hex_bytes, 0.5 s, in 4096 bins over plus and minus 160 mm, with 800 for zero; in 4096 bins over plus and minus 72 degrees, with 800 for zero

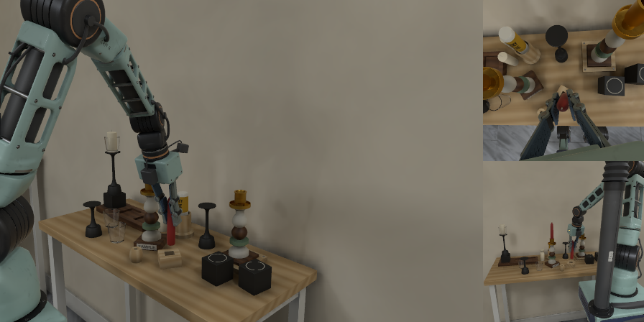R -174 383 1018, 15 96 26, 89 -1 -46, 19. Base. Camera 517, 1 22 98, 100 -3 0

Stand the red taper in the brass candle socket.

A48B6340D7CD8028ABFFE800800800
